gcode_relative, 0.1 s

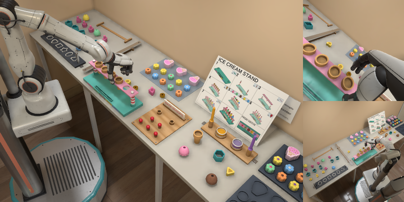R 494 -40 158, -2 2 -100, 90 43 -1, 82, tips 21 15 177, 34 118 178, 9 118 178, -14 57 94, -30 55 84. Base. Camera 117 -1249 1204, 30 64 -70, 90 -43 0

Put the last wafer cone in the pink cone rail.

G91 G1 X3.7 Y-8.8 Z8.2 A0.0 B0.0 C-0.9 S82.5
